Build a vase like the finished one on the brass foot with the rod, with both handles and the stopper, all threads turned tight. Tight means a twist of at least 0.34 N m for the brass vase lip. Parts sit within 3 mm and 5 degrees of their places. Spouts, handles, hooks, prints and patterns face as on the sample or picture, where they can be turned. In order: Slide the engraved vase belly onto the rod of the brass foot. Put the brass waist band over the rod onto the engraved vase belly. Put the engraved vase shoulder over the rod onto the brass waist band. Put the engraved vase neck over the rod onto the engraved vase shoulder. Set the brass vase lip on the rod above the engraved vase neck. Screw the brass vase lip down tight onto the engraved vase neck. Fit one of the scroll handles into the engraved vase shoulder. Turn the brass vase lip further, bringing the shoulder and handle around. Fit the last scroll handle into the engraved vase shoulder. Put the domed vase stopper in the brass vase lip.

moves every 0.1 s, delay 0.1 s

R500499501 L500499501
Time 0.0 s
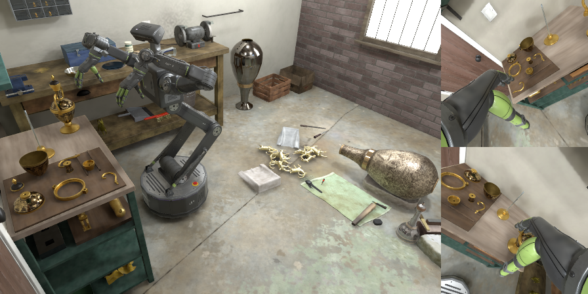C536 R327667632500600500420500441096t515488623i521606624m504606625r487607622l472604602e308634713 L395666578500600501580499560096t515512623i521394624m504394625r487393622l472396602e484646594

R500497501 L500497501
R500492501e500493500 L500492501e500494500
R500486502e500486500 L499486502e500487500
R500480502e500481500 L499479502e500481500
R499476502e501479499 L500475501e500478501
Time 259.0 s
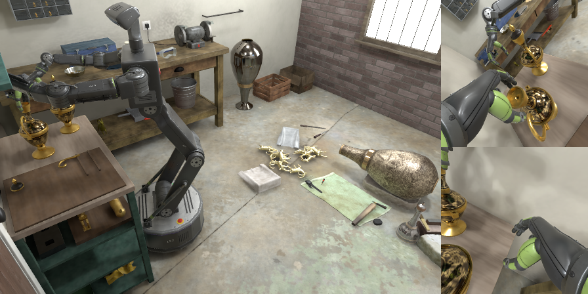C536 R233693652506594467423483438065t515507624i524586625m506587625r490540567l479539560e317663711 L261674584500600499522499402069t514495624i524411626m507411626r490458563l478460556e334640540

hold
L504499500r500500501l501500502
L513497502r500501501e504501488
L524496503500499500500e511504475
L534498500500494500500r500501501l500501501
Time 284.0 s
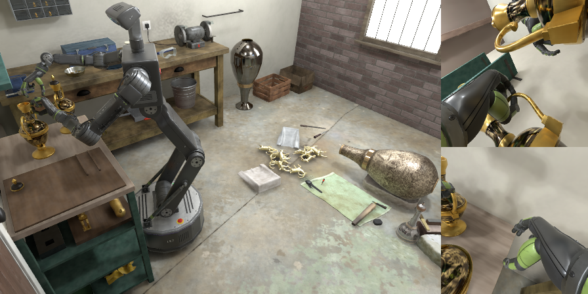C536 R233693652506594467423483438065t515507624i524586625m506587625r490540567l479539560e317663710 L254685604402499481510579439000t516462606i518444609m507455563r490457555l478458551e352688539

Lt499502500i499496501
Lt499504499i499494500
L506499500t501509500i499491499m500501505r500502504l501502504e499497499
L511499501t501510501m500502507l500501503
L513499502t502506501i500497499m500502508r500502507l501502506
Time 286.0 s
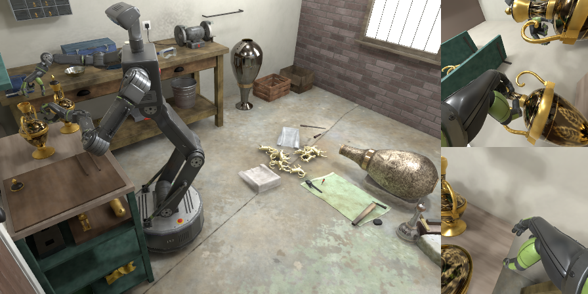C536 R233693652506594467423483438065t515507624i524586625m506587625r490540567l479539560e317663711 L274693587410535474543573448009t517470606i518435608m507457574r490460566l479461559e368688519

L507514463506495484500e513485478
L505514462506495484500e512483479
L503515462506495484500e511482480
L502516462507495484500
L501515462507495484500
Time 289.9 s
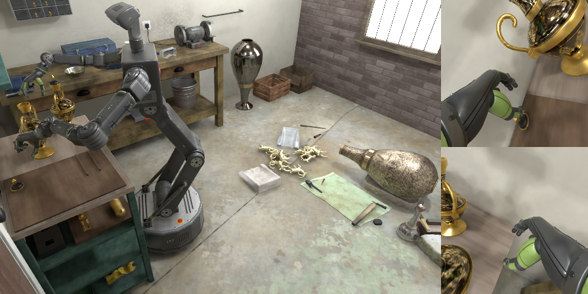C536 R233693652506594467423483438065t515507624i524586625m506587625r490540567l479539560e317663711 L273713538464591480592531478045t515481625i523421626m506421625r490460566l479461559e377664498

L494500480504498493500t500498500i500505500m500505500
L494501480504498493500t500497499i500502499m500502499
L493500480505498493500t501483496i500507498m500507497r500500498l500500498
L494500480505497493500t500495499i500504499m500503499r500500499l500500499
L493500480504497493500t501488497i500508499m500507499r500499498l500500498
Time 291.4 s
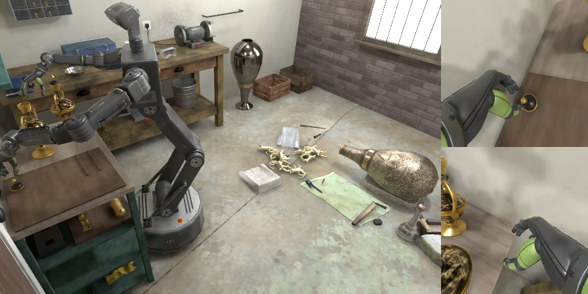C536 R233693652506594467423483438065t515507624i524586625m506587625r490540567l479539560e317663711 L265723512501600500600499492032t515476625i523430625m506430625r490460566l478461559e364658504

L501498500
hold
L501500500
L500505500499499500500e495501504
L500511499e494502505
L500514499
L501515500
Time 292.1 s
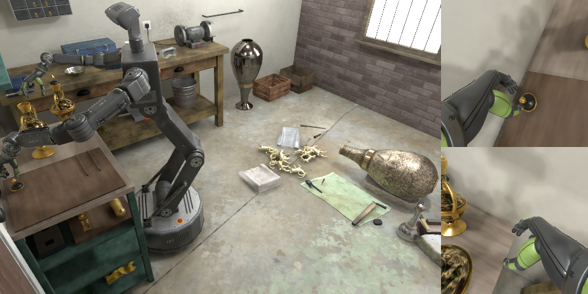C536 R233693652506594467423483438065t515507624i524586625m506587625r490540567l479539560e317663711 L265725512501600499600499493032t515476625i523430625m506430625r490460566l478461559e363659505

L502514501
L502513500
L501508500
hold
hold
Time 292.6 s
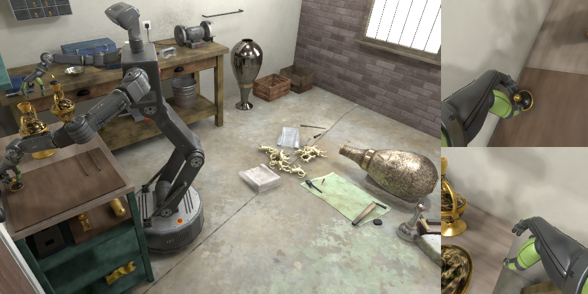C536 R233693652506594467423483438065t515507624i524586625m506587625r490540567l479539560e317663711 L265733512501600499600499493032t515477625i523430625m506430625r490460566l478461559e362663507

L502498500t500494500i500504500m500505500
hold
Lt500494500i500504500m500505500
Lt500495500i500504500m500505500
Lt500495500i500504500m500505500
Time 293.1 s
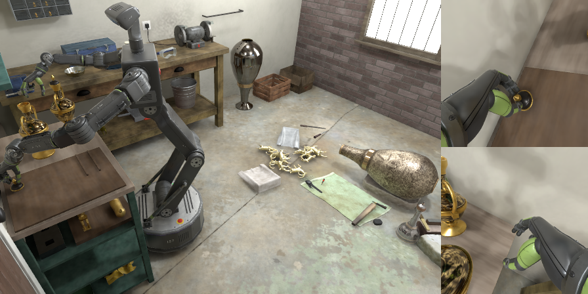C536 R233693652506594467423483438065t515507624i524586625m506587625r490540567l479539560e317663711 L265733512501600499600499493022t515471625i523434625m506435625r490460566l478461559e362663507

Lt500495500i500504500m500505500
Lt500495500i500504500m500505500
Lt500495500i500504500m500505500
Lt500498499i501500500m500501499
Lt501493497i500502499m500503498r500500499
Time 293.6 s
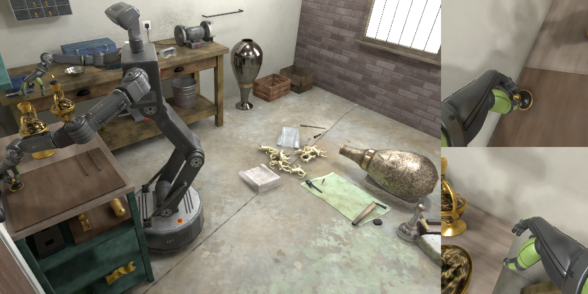C536 R233693652506594467423483438065t515507624i524586625m506587625r490540567l479539560e317663711 L265733512501600499600499493011t515466625i524439626m506441626r490460566l478461559e362663507

Lt501487495i499504498m500505497r500500497l501500497
Lt502485495i498507498m500507497
L501498501r500500497
L501492501t501487496i499507498r500500497l501499498
L501485501l501499498
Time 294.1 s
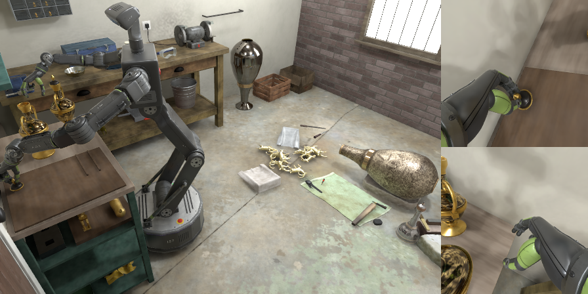C536 R233693652506594467423483438065t515507624i524586625m506587625r490540567l479539560e317663711 L265733512501600499600499493009t515464624i523438625m506441625r490460562l479461556e362663507

L501481500r500500497l500500498
L502483500r500499497l500500498
L501489500
L501495500r500499498l500499498
hold
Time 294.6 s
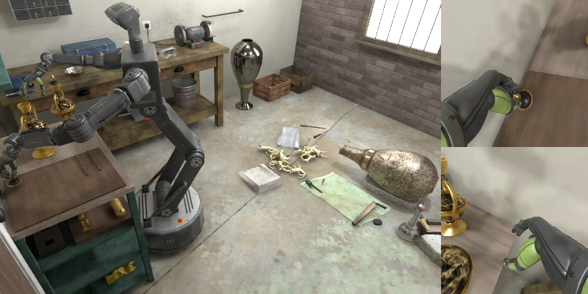C536 R233693652506594467423483438065t515507624i524586625m506587625r490540567l479539560e317663711 L265726512501600499600499493009t515464624i524439625m506441625r490459558l479460553e363660505

hold
L504490506r500499499l500499499
L508481511
L513474520
L518472529r499499499
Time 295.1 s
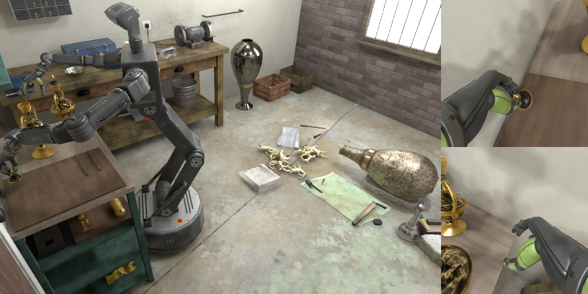C536 R233693652506594467423483438065t515507624i524586625m506587625r490540567l479539560e317663711 L266721515501600499600499493009t515464624i524439625m506441625r490458557l478458552e365658504

L521471534e511485490
L520470535e507486493
L517468534e503488496
L514466533e500487498
L511464531
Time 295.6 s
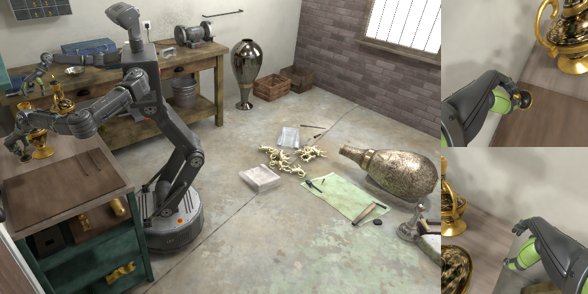C536 R233693652506594467423483438065t515507624i524586625m506587625r490540567l479539560e317663711 L276705532500600498600500493009t515464624i524439625m506441625r490458556l478458551e370651498

L509462530
L506459529
L503459527
L501458526
L499458525
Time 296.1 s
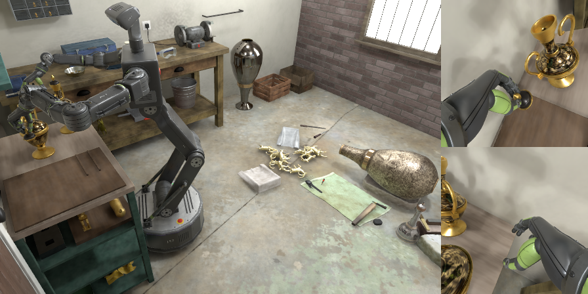C536 R233693652506594467423483438065t515507624i524586625m506587625r490540567l479539560e317663711 L279685548500600498600499493009t515464624i524439625m506441625r490458556l478458551e367643500

L497457524501500500500e481479514
L496458525e483477514
L494460526
L492462529
L487467532
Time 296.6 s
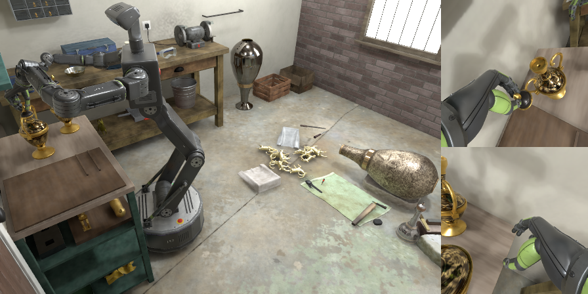C536 R233693652506594467423483438065t515507624i524586625m506587625r490540567l479539560e317663711 L276663561501600499600499494009t515464624i524439625m506441625r490458556l478458551e357632507

L482474534500501500500
L477486535
L474498535
L476507530
L482512522e485503524
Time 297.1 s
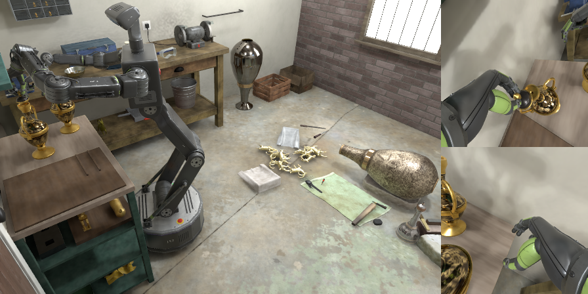C536 R233693652506594467423483438065t515507624i524586625m506587625r490540567l479539560e317663711 L264655580501600499600499493009t515464624i524439625m506441625r490458556l478458551e344626524

L492509510
L499503502
hold
hold
hold
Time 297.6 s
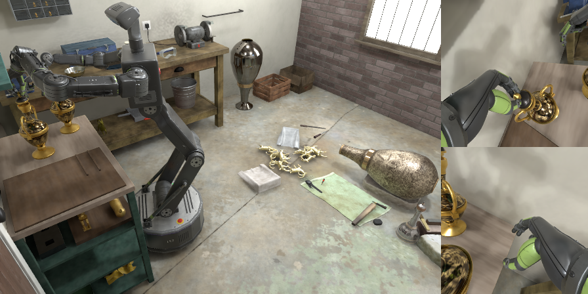C536 R233693652506594467423483438065t515507624i524586625m506587625r490540567l479539560e317663711 L261659584501600499600499493009t515464624i524439625m506441625r490458556l478458551e340627530

hold
L502500499501500500500
L502500497i499508497r500499499
L502500496502499500500
L503500497
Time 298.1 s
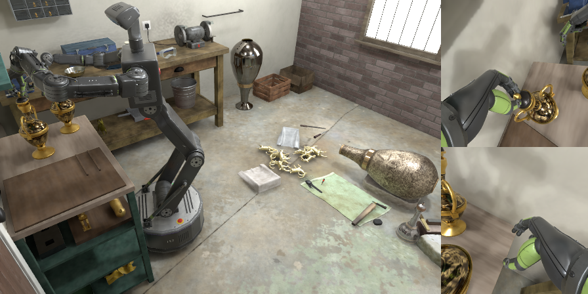C536 R233693652506594467423483438065t515507624i524586625m506587625r490540567l479539560e317663711 L261659584501600500600499493009t515464624i524439625m506441625r490457556l478458551e340627530

L503502498
L502503499
L501504499
L501504499
L502504499
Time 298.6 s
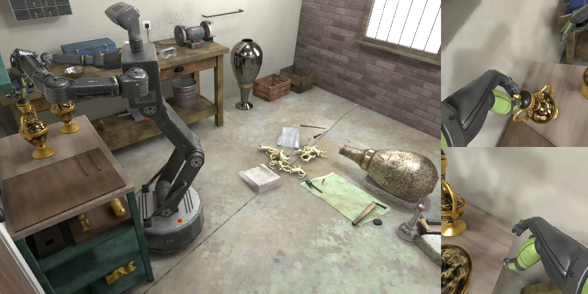C536 R233693652506594467423483438065t515507624i524586625m506587625r490540567l479539560e317663711 L261661584501600501600499493009t515464624i524439625m506441625r490457556l478458551e340628529

L502504499
L502503499
hold
hold
hold
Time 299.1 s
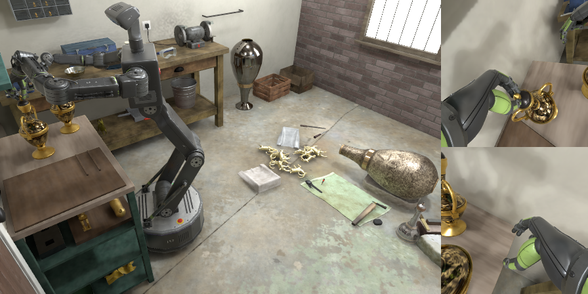C536 R233693652506594467423483438065t515507624i524586625m506587625r490540567l479539560e317663711 L261663584501600501600499493009t515464624i524439625m506441625r490457556l478458551e340630528

L501499499
Lt501494498i499504499m500503499
Lt499500500i500500501m500501500
Lt500502500i500498500m500498500
Lt500504500i500496500m500496500
Lt500510500i500490500m500489500r500501502l500501502
Li500491500m500490500r501503503l500500503
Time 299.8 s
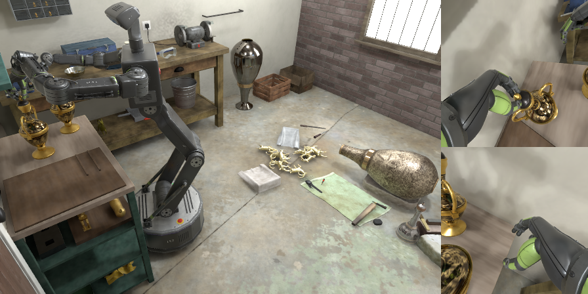C536 R233693652506594467423483438065t515507624i524586625m506587625r490540567l479539560e317663711 L261663584501600501600499493014t515467624i524437625m506439625r490457556l478458551e340630528

Li500496500m500494500r500501505l500501504
Lt500502500r500501503
Li499502500r500499505l501503504
L502499499r500501505l501502503
Lr500501505l501501503
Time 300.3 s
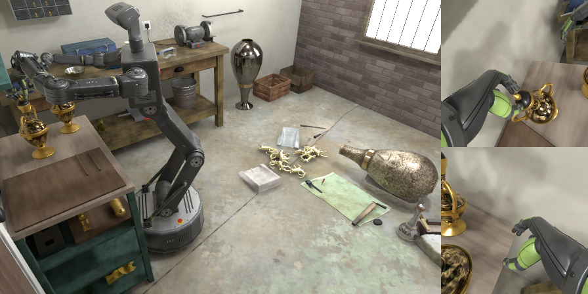C536 R233693652506594467423483438065t515507624i524586625m506587625r490540567l479539560e317663711 L261663584501600501600499493031t515476624i524430625m506430625r490459561l478460556e340630528

Lr500500502
Lr500500501l500500501
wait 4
L502499498
hold
hold
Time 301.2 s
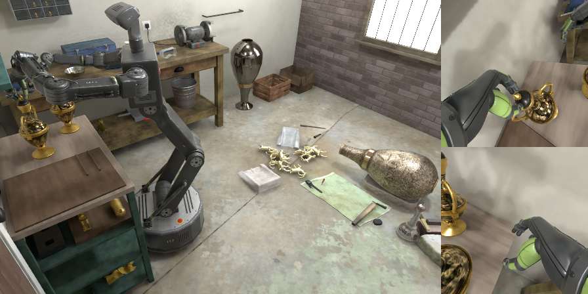C536 R233693652506594467423483438065t515507624i524586625m506587625r490540567l479539560e317663711 L261663583501600501600499494030t515476624i523431625m506430625r490460566l478461559e340630528

hold
L502489500
L503479499t500506500i500494500m500494500
L510472494t500515500i500485500m500485500
L519472488
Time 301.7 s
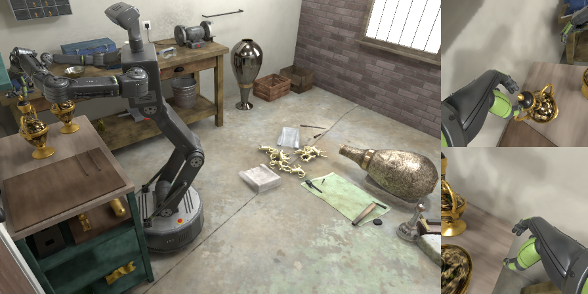C536 R233693652506594467423483438065t515507624i524586625m506587625r490540567l479539560e317663711 L261658583501600501600499493036t515479625i523428625m506427625r490460566l478461559e340628528

L529481480e518490476
L537492474i500497500e524496468
L541497471e527504465
L541497473e528504468
L536498477e525505474
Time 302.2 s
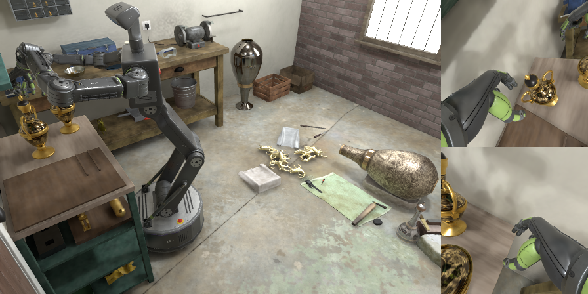C536 R233693652506594467423483438065t515507624i524586625m506587625r490540567l479539560e317663711 L278651571500600501600500494060t515491624i523416625m506416625r490460566l478461559e351625515

L529499481e521505480
L517499489e512503489
Le503499498
hold
hold
